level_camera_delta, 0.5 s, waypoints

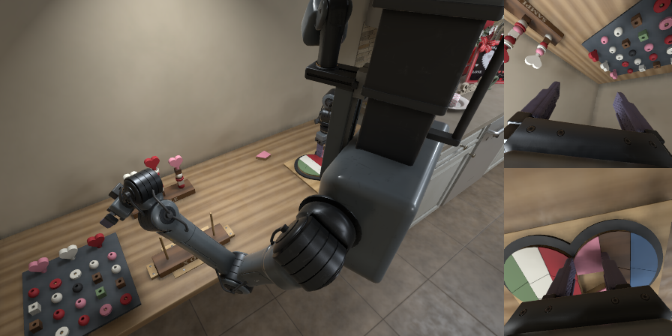R 345 861 1156, 0 100 -1, 84 0 54, 46. L -388 604 555, -62 71 33, -35 12 -93, 94. Base. Camera 903, -1 64 77, 100 1 0

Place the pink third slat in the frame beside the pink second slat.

R500495500500500500516 L500500500
